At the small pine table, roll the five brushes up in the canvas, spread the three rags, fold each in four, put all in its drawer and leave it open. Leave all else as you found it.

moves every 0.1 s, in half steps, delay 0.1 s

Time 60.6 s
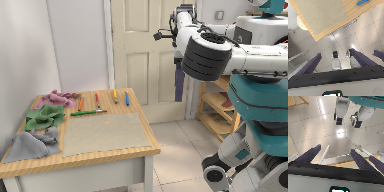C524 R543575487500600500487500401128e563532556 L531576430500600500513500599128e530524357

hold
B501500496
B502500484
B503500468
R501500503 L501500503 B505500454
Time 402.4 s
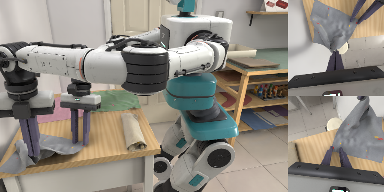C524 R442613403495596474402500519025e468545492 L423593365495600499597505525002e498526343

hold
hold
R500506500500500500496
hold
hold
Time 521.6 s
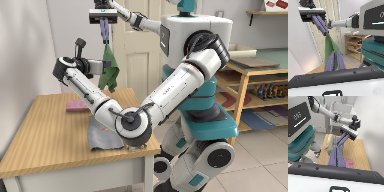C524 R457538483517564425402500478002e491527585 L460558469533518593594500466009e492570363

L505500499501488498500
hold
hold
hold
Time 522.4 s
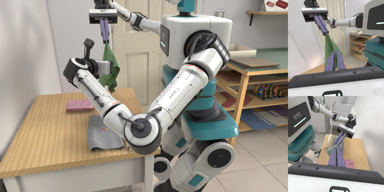C524 R457538483517564425402500478002e491527585 L462558469524518595597500475009e498572357

L516502496498484499500e531492465
L516500496500482500500
L515500498502482501500
L514500497502484501500
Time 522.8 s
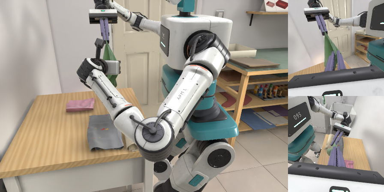C524 R457538483517564425402500478002e491527585 L466558468510519598599500490009e504571350

L511500497503490499500
L508500498503494499500
hold
hold
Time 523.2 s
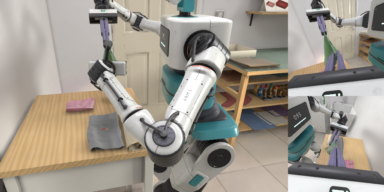C524 R457538483517564425402500478002e491527585 L468558468503517598600500497009e510570346

hold
L502500501500500500515
L504500500
L507500500500500500531
L509500501
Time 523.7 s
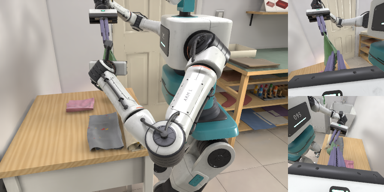C524 R457538483517564425402500478002e491527585 L468558468503517599600500497010e511570346

L507500500
L505500499
L503500499
L500502507
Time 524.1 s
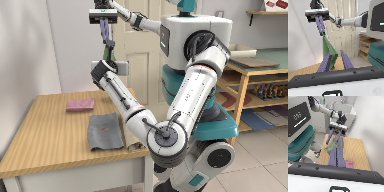C524 R457538483517564425402500478002e491527585 L470558468503517599600500497040e511570345

L501504514
L501504522
L501504526
L500504523
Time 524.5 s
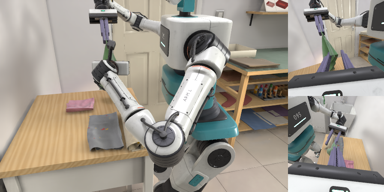C524 R457538483517564425402500478002e491527585 L470559471503517599600500497040e510571346

L500504519
hold
hold
L500500500
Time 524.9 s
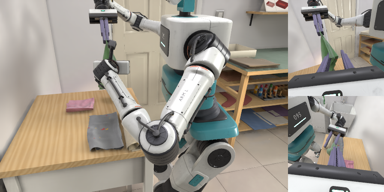C524 R457538483517564425402500478002e491527585 L470560475503517599600500497040e507572349

L500500500500500500497
hold
L499500502500500500491
hold
L497500501
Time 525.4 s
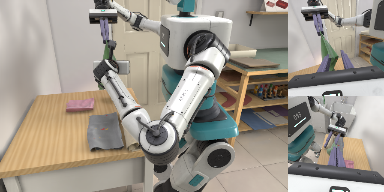C524 R457538483517564425402500478002e491527585 L470560475503517599600500497032e507572349

hold
L500498500500500500492
L500500500
L498500499500500500490
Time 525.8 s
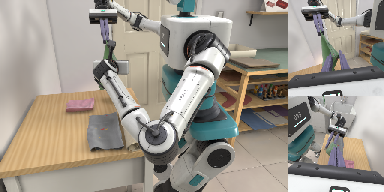C524 R457538483517564425402500478002e491527585 L470559475503517598600500497023e507572349

L497500498500500500490
L497500501
hold
hold
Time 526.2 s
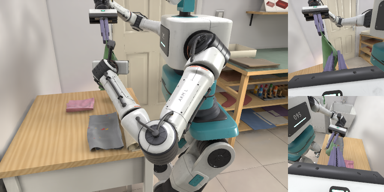C524 R457538483517564425402500478002e491527585 L469560475503517598600500497013e507572349

L500500500500500500496
L498500499
hold
hold
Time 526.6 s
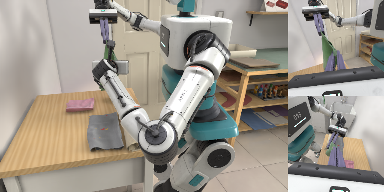C524 R457538483517564425402500478002e491527585 L469560475503517598600500497009e507572349

L500500500500500500497
hold
L500500500500500500505
hold
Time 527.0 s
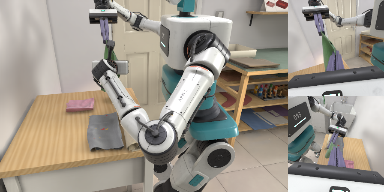C524 R457538483517564425402500478002e491527585 L469560475503517598600500497003e507572349

hold
hold
hold
hold
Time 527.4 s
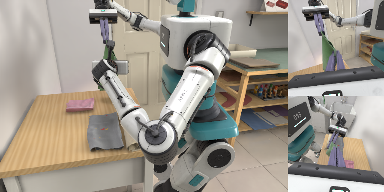C524 R457538483517564425402500478002e491527585 L469560475503517598600500497006e507572349

hold
hold
hold
hold
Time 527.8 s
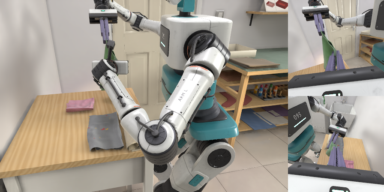C524 R457538483517564425402500478002e491527585 L469560475503517598600500497006e507572349

hold
hold
hold
hold
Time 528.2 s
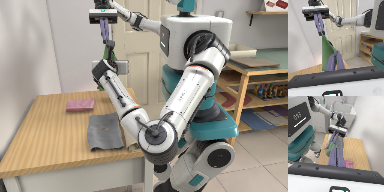C524 R457538483517564425402500478002e491527585 L469560475503517598600500497006e507572349

hold
hold
hold
hold
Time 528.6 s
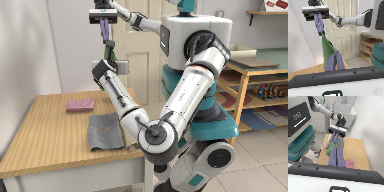C524 R457538483517564425402500478002e491527585 L469560475503517598600500497006e507572349

hold
hold
hold
hold
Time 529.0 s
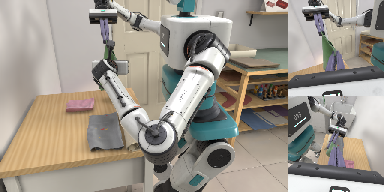C524 R457538483517564425402500478002e491527585 L469560475503517598600500497006e507572349

hold
hold
hold
hold
